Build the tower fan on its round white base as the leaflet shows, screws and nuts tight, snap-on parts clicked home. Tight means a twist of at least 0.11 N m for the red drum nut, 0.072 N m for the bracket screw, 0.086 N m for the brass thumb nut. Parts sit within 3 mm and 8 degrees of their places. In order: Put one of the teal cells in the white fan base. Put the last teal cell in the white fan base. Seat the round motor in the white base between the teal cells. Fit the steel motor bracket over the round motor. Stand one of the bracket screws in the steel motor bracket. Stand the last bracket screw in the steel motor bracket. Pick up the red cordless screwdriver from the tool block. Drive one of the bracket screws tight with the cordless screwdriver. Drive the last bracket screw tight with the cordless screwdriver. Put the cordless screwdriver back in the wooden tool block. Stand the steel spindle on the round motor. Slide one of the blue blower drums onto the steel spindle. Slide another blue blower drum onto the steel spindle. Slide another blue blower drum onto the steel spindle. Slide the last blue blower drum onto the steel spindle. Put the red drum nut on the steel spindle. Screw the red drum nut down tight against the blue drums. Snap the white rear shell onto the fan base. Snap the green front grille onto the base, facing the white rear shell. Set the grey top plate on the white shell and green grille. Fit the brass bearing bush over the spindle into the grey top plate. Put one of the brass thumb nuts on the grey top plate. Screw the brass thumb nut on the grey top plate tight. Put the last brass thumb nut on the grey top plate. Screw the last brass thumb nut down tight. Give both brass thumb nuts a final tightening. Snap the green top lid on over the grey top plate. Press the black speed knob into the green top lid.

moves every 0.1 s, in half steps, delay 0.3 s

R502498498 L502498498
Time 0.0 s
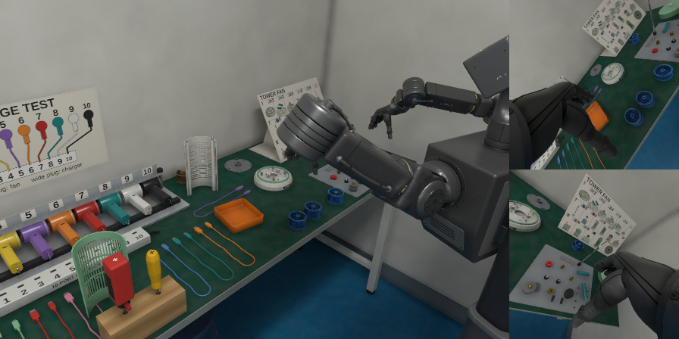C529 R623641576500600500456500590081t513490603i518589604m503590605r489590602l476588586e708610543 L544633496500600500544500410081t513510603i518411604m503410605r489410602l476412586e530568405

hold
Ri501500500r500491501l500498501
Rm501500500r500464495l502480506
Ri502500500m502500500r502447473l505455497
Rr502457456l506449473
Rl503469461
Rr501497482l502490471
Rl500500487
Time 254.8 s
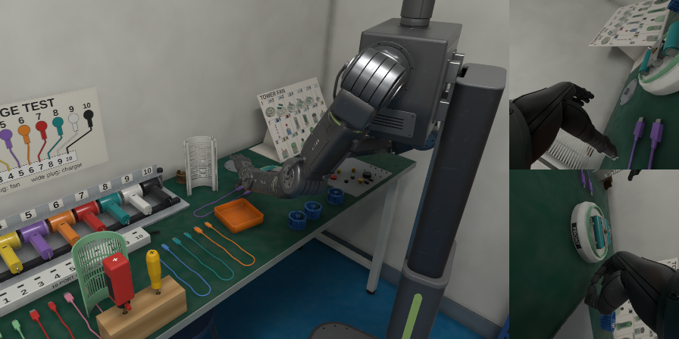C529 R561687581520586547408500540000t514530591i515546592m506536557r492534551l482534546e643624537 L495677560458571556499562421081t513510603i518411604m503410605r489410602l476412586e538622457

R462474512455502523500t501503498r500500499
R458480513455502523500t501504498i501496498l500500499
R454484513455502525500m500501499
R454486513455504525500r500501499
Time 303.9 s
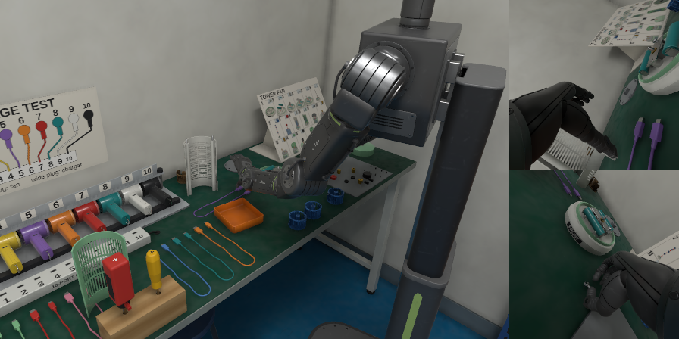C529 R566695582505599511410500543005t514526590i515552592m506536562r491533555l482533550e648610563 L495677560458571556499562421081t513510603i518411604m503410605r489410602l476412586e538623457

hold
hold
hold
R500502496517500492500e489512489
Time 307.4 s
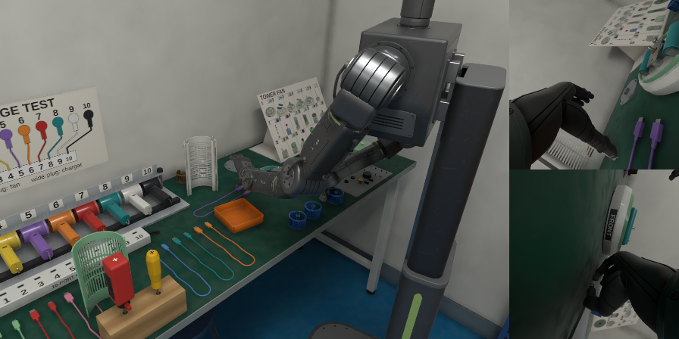C529 R566697582536559572410500544005t514526590i515552592m506536562r491533555l482533550e633626543 L495677559458571556499562421081t513510603i518411604m503410605r489410602l476412586e538622457

hold
Ri500495500
Rt500498500i500499500
Rt500500499i500498499r500501499l500500499
Rt501500499m500500499r500501498
Rt501502499m500500498l501500498
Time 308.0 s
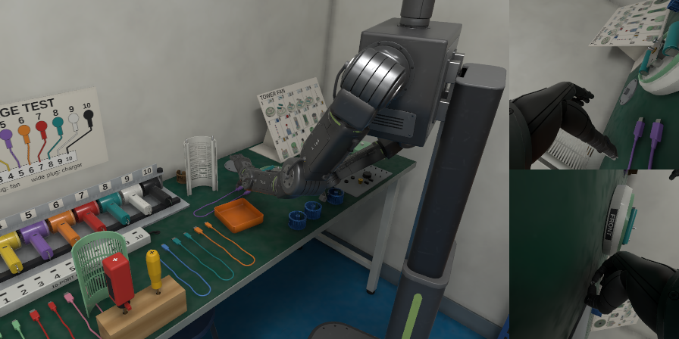C529 R566697582536559572410500544000t514530591i515548592m506536562r491533555l482533550e633626543 L495677559458571556499562421081t513510603i518411604m503410605r489410602l476412586e538622457

Rr500500498
Rm500500498
hold
hold
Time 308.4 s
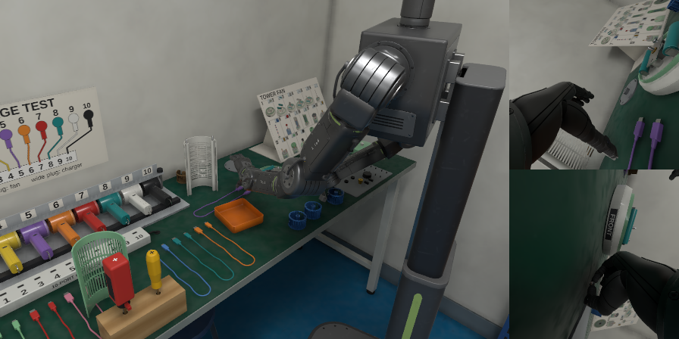C529 R566697582536559572410500544000t515529590i515548592m506536561r491534554l482533549e633626543 L495677559458571556499562421081t513510603i518411604m503410605r489410602l476412586e538622457

Ri500498499
hold
hold
hold
hold
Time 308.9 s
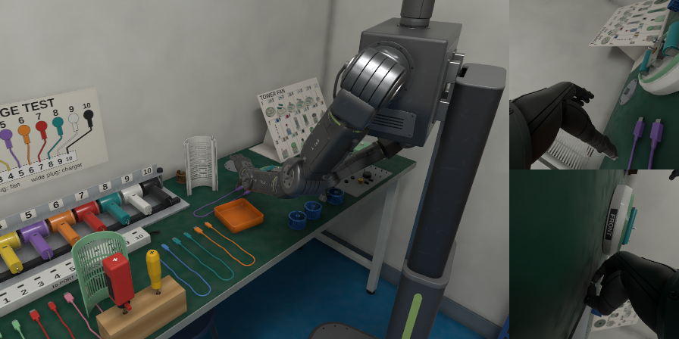C529 R566697582536559572410500544000t515529590i515548592m506536559r491534553l482533548e633626543 L495677559458571556499562421081t513510603i518411604m503410605r489410602l476412586e538622457

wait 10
R500496498496500502500
R500492500481500510500e520488522
R500488502462502518500
R500488504449502526500
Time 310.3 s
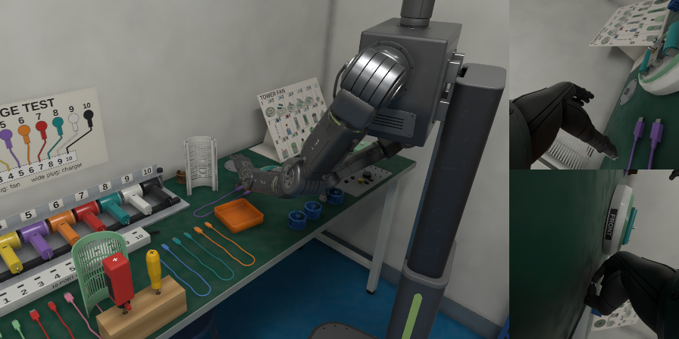C529 R566697582536559572410500544000t515529590i515547592m506536559r491534553l482533548e633626543 L495677559458571556499562421081t513510603i518411604m503410605r489410602l476412586e538622457

R500488502440502529500t499501500
R498486504438502531500t500501500
R500486504438502531500i500499500
R497488506438502531500t500501500
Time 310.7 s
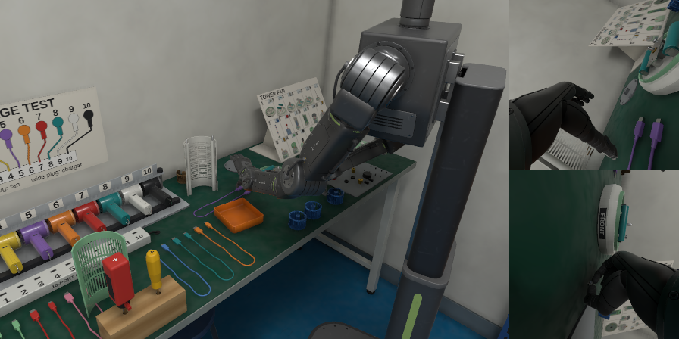C529 R566696582531573561411501545000t515530590i516546591m506536559r491534553l482533548e637623547 L495677559458571556499562421081t513510603i518411604m503410605r489410602l476412586e538622457

R500490504438502531500t500504500i501496500m499500504r500500503l500500502
R500492502455502523500
R500494502474502513500t500504500i500497500l500500502
Rt500504500
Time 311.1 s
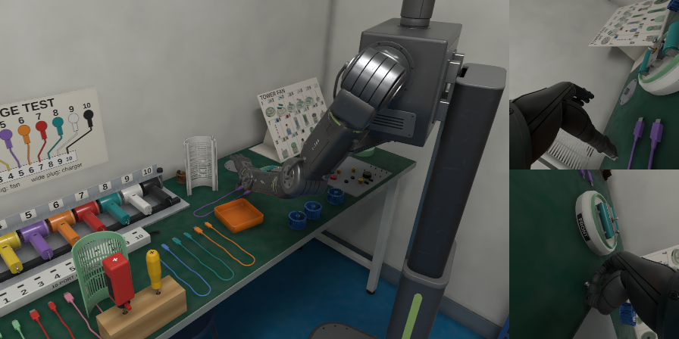C529 R565696582517593532411501546000t515531590i516546591m506536559r491534553l482533548e644617556 L495677560458571556499562421081t513510603i518411604m503410605r489410602l476412586e538622457

Rt500501499i500498499m500500499r500500499l500500499
Rt500501499m500500498r500500498
Rr500500498l500500498
R500498498502502498500
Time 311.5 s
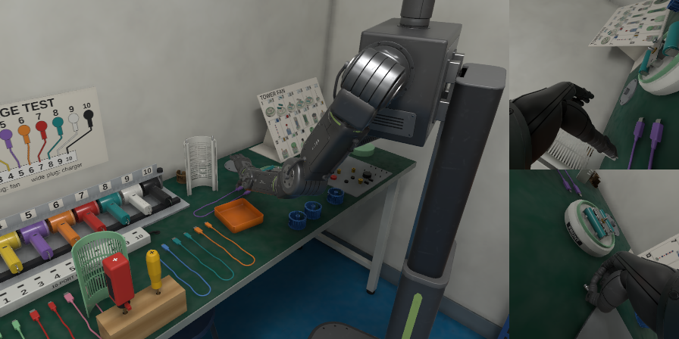C529 R564695582508599513411502546000t514534591i516543592m505536563r491534556l482533550e646613561 L495677560458571556499562421081t513510603i518411604m503410605r489410602l476412586e538622457

R500492496508508497500t501499500i500501500l501500500
R501488494515516494500t500495500i499506500m500500501r500500501l501500501
R503484492519520492500t500493500i499509500m500500502r500500502
R503484494521522490500l500500501
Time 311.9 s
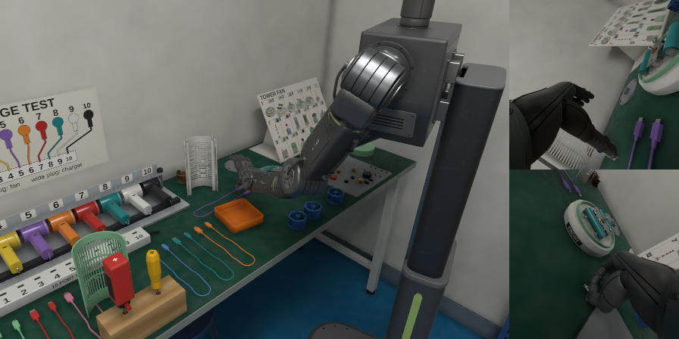C529 R564695582509599513412502547000t514533590i516543592m505536561r491534554l482533548e646612561 L495677560458571556499562421081t513510603i518411604m503410605r489410602l476412586e538622457

R503488494l500500501
hold
hold
hold
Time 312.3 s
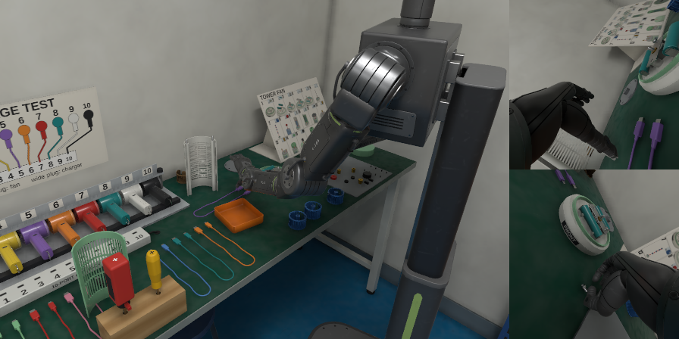C529 R565693581514597520416501555003t514528590i515551592m505536562r492534555l482533549e646616556 L495677559458571556499562421081t513510603i518411604m503410605r489410602l476412586e538622457

hold
R498502496515500490500
R499506494531500479500
R499510492542500471500
R497510492546500467500
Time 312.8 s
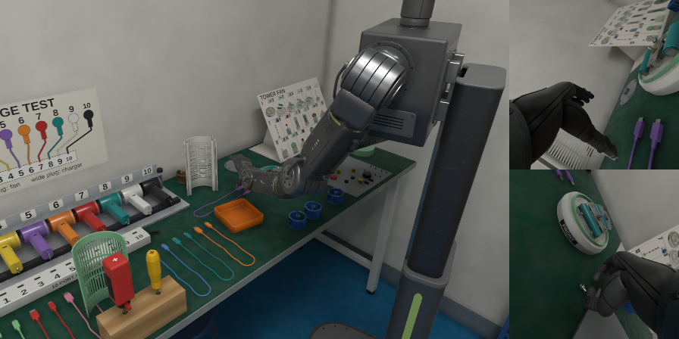C529 R565692581516596522418500558005t514526590i515552592m505536563r491534556l482533550e645617554 L495677560458571556499562421081t513510603i518411604m503410605r489410602l476412586e538622457

R497508494548500467500
R497508494548500467500
R497508494548500467500e441532451
R497510494546500469500e443532441
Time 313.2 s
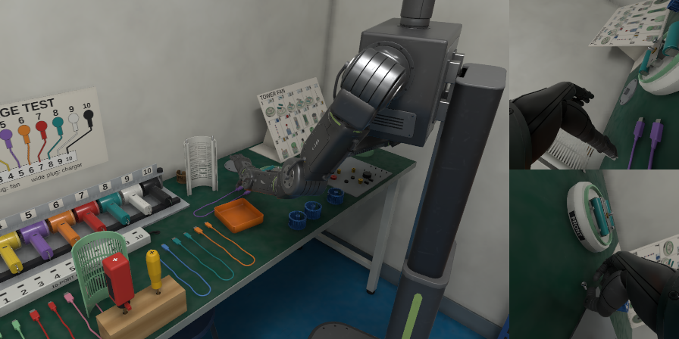C529 R565694581528587540418500558006t514526590i515552592m505536563r491534556l482533550e640622549 L495677559458571556499562421081t513510603i518411604m503410605r489410602l476412586e538622457

R499510492533500476500e454524444
R499510494520500486500e471516458
R501508494
hold
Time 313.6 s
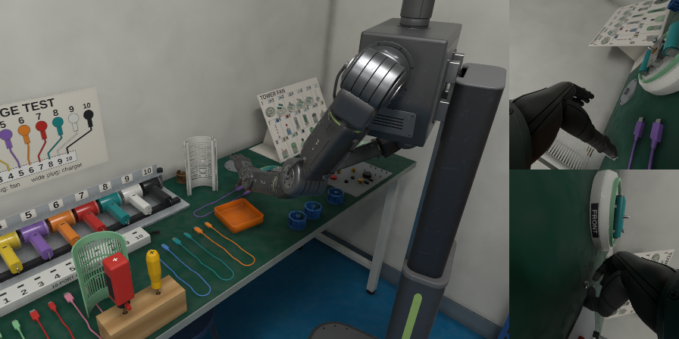C529 R565695582543567560418500558006t514526590i515552592m505536563r491534556l482533550e631627541 L495677560458571556499562421081t513510603i518411604m503410605r489410602l476412586e538622457

hold
hold
hold
hold
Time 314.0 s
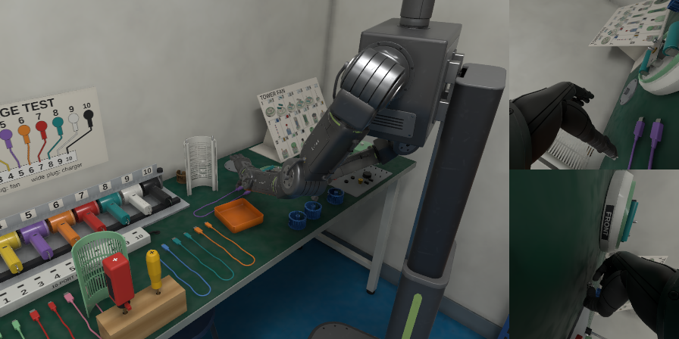C529 R565696581547559566418500558006t514526590i515552592m505536563r491534556l482533550e628629536 L495677559458571556499562421081t513510603i518411604m503410605r489410602l476412586e538622457

R500500498
R500502500
hold
R502502498
hold
R502500498
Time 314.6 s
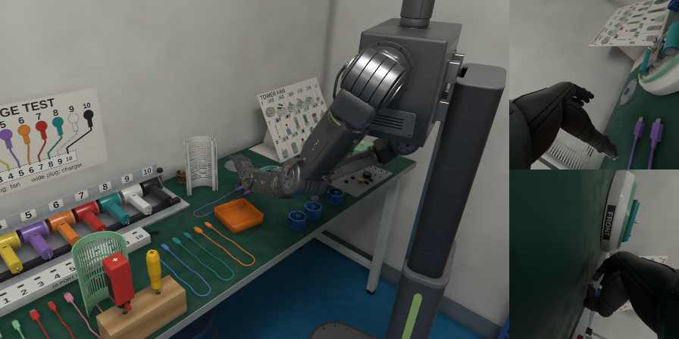C529 R565697581547559566418500558006t514526590i515552592m505536563r491534556l482533550e628629536 L495677559458571556499562421081t513510603i518411604m503410605r489410602l476412586e538623457

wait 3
Rt500504500i500497500
Rt500506500i500495500
Ri500495500
Ri501495500
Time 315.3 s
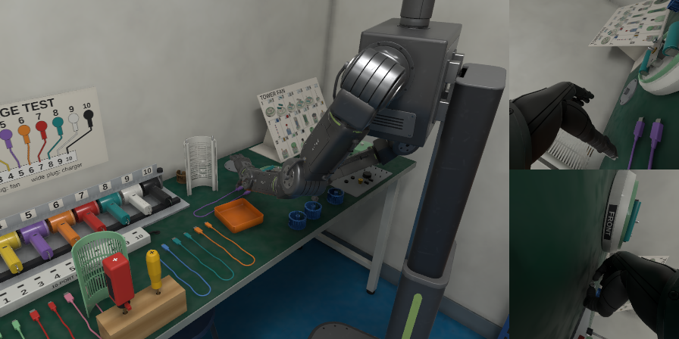C529 R565697581546559566418500558006t514526590i515552592m505536563r491534556l482533550e628629536 L495677559458571556499562421081t513510603i518411604m503410605r489410602l476412586e538623457

Rt500499499i500498498m500500499
Rm500500498r500500498l500500499
Rt501500499l500500498
Rt501502499i500498500m500500498r500500498
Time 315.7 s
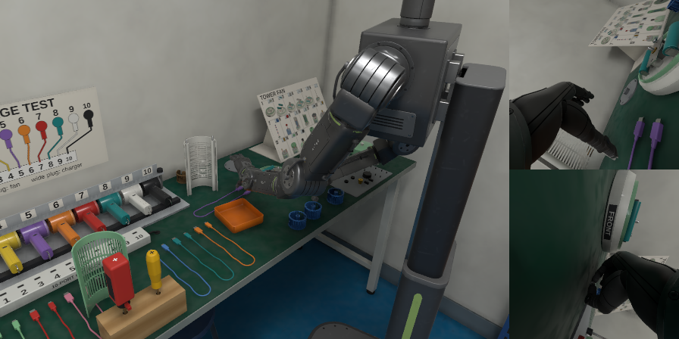C529 R565697581546559566418500558000t514531591i515549592m505536563r491534556l482533550e628629536 L495677559458571556499562421081t513510603i518411604m503410605r489410602l476412586e538623457

hold
Rr500500499
hold
hold
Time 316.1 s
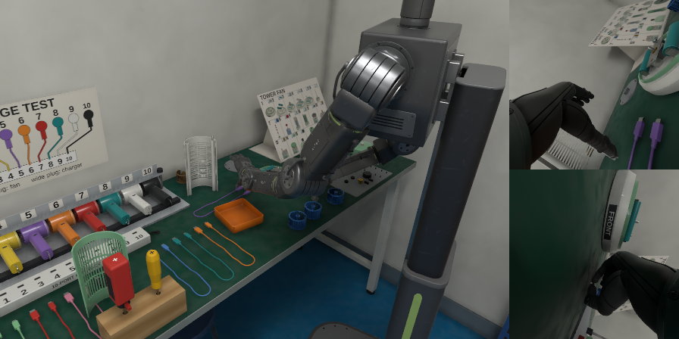C529 R565697581546559566418500558000t515529590i515547591m505536560r492534554l482533548e628629536 L495677559458571556499562421081t513510603i518411604m503410605r489410602l476412586e538623457

hold
hold
hold
hold
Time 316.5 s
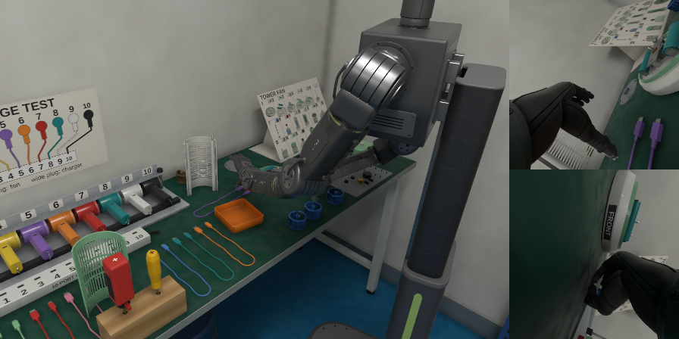C529 R565697581546559566418500558000t515530590i515547592m505536560r492534553l482533548e628629536 L495677559458571556499562421081t513510603i518411604m503410605r489410602l476412586e538622457

R500498498
R500496498498500502500
R502494500484496514500
R504490502470492529500
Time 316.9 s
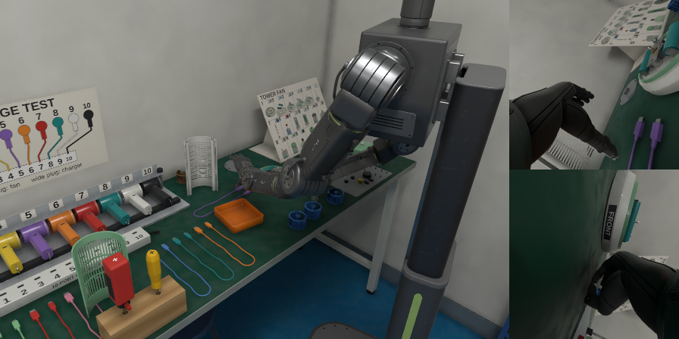C529 R565697581546559566418500558000t515530590i515547592m505536560r492534553l482533548e628629536 L495677559458571556499562421081t513510603i518411604m503410605r489410602l476412586e538623457

R506488503459490541500
R504486504452488547500
R504488504450486548500
R502488504450486548500
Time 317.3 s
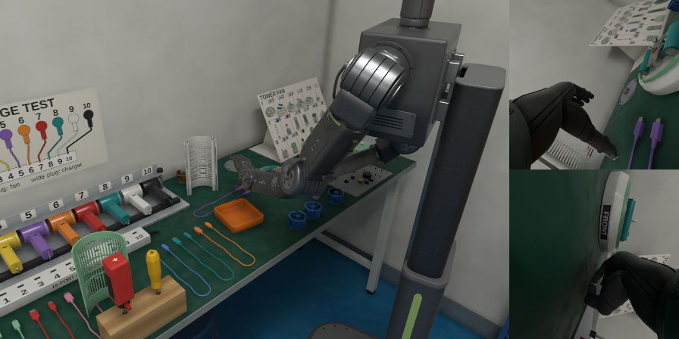C529 R565697581542566562418499557000t515530590i515547592m505536560r492534553l482533548e631628537 L495677559458571556499562421081t513510603i518411604m503410605r489410602l476412586e538623457

R502488502450486548500
R502490502450488548500
R504492502450488550500m500501499l500501499
R504494504450488550500t499501501i500498500m500501503r500500503l500500502
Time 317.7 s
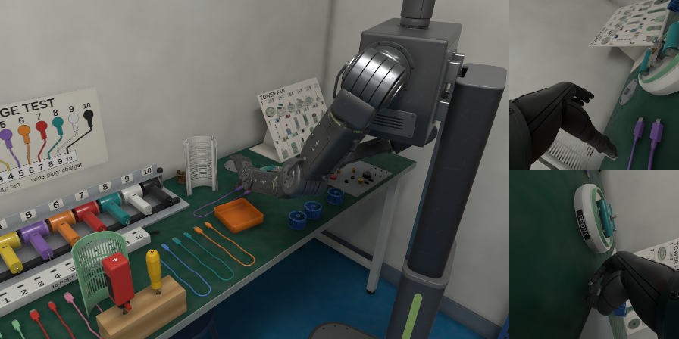C529 R565696582518589543415492552000t515530590i515547592m505536560r492534553l482533548e643622544 L495677559458571556499562421081t513510603i518411604m503410605r489410602l476412586e538622457

R504496504457488543500t499503501i500496500
R504496502t500504501m500500503r500500502
Rt500504500
Rt500501499
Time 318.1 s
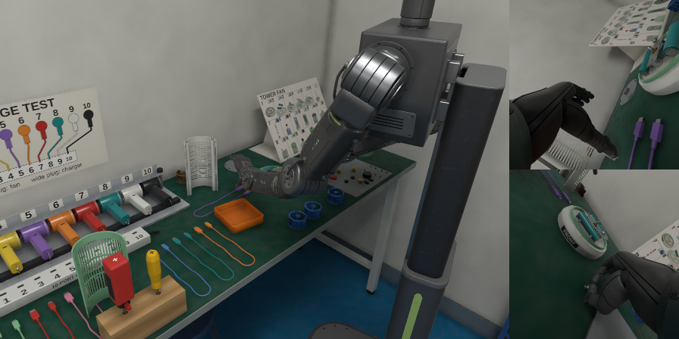C529 R564695581490598517415482550000t515531590i516546591m505537560r492534553l482533548e651616551 L495677560458571556499562421081t513510603i518411604m503410605r489410602l476412586e538622457

Rt500501499i500497499m500500499r500500499l501500499
Rm500500498r500500498
hold
R498494498508502485500t500501499i500500499
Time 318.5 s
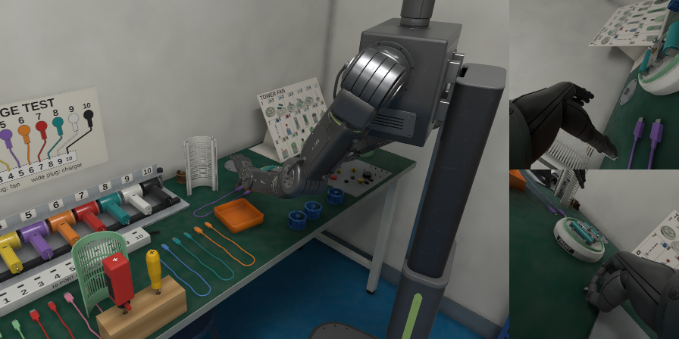C529 R564695581478597505416478549000t514534591i516544592m505536562r492534555l482533550e652614553 L495677560458571556499562421081t513510603i518411604m503410605r489410602l476412586e538622457

R496486496518506466500t501497500i500504500m500500501r500500501
R495484493528508449500t500494500i499508500m500500502l500500501
R495486491531510439500t500494500i499508500
R497490492526508451500r500500501
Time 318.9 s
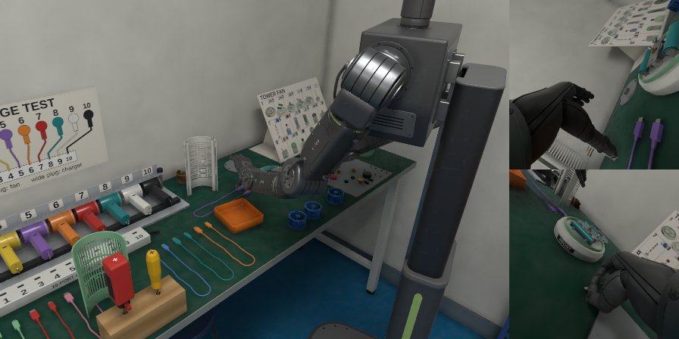C529 R564695581481598507415481549000t514533590i516543592m505536560r492534554l482533549e652614554 L495677560458571556499562421081t513510603i518411604m503410605r489410602l476412586e538622457

R499492492516504468500
hold
hold
hold
